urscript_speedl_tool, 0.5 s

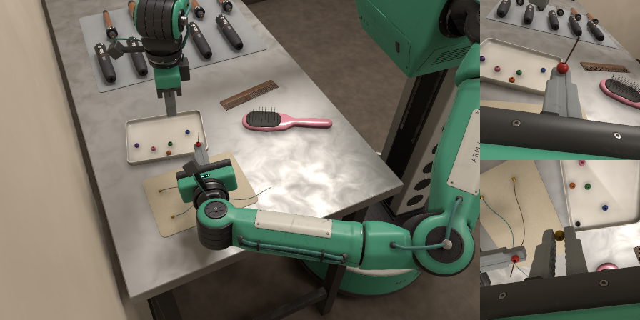R -165 614 671, -5 100 -3, -20 2 98, 11. L -104 674 602, -22 12 97, 97 -10 23, 0. Base. Camera 789, -2 76 65, 100 3 0

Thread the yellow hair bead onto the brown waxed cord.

speedl(in_tool([-0.092, -0.129, -0.040, 0.02, 0.05, 0.00]), a=5) # right
rq_move(236) # right
speedl(in_tool([0.000, 0.000, 0.000, 0.00, 0.00, 0.00]), a=5) # left
rq_move(255) # left
set_base([0.000, 0.000, 0.000])
